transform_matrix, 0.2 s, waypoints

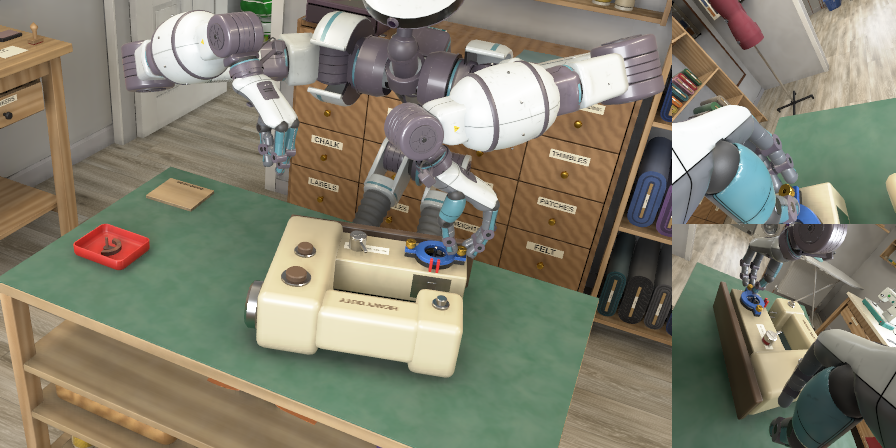R 687 -70 205, 0 0 -100, 46 89 0, 5, tips 22 40 153, 24 77 155, 9 54 93. L 677 324 140, -2 2 -100, 55 -83 -3, 13, tips 21 -37 153, 34 -71 154, 9 -71 155. Base. Camera 1873 537 874, -80 -31 -52, -41 91 8
right matrix: -0.885 0.465 0.005 0.687 0.465 0.885 -0.004 -0.070 -0.006 -0.002 -1.000 0.205; gripper: 0.005; thumb: 0.022 0.040 0.153; index: 0.024 0.077 0.155; middle: 0.009 0.054 0.093
left matrix: 0.832 0.554 -0.019 0.677 0.554 -0.832 0.017 0.324 -0.006 -0.025 -1.000 0.140; gripper: 0.013; thumb: 0.021 -0.037 0.153; index: 0.034 -0.071 0.154; middle: 0.009 -0.071 0.155
base: 0.000 0.000 0.000

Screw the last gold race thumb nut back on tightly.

right middle: 0.009 0.054 0.092
left matrix: 0.832 0.554 -0.019 0.677 0.554 -0.832 0.017 0.324 -0.006 -0.025 -1.000 0.139; gripper: 0.012; thumb: 0.022 -0.037 0.153; index: 0.034 -0.066 0.154; middle: 0.009 -0.072 0.154
